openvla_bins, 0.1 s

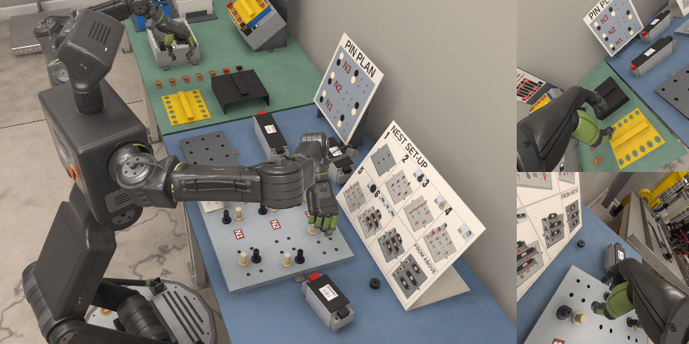R 175 142 1436, -5 73 68, 25 67 -70, 26, tips 15 18 125, 15 75 125, 6 43 74, -10 40 66, -21 39 60. L -260 -391 1803, 1 73 68, -97 17 -17, 34, tips 15 -23 124, 24 -72 125, 6 -71 125, -10 -40 66, -21 -39 59. Base. Camera 1174, 0 -73 -69

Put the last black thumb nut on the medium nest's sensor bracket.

141 140 122 127 122 125 70 128 128 128 128 128 128 128 128 128 128 128 128 128 128 128 128 128 128 128 128 128 91 128 128 128 128 128 128 128 128 128 128 128 128 128 128 128 128 128 128
